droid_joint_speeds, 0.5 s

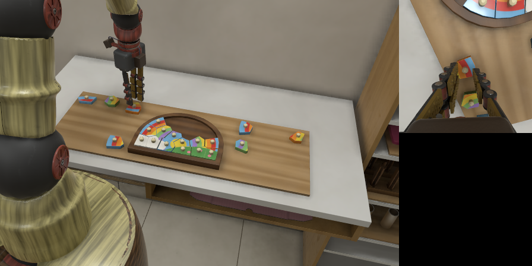R joints -17 22 35 86 0 36 112, 583 168 64, 0 0 -100, -100 9 0, 27. Torso joints 249. Base. Camera -235 -397 792, 69 28 -67, 42 -91 5

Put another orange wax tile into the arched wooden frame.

[0.01, 0.05, 0.03, -0.02, 0.01, -0.06, -0.02, 1.00, 0.000, 0.000, 0.000, 0.000]
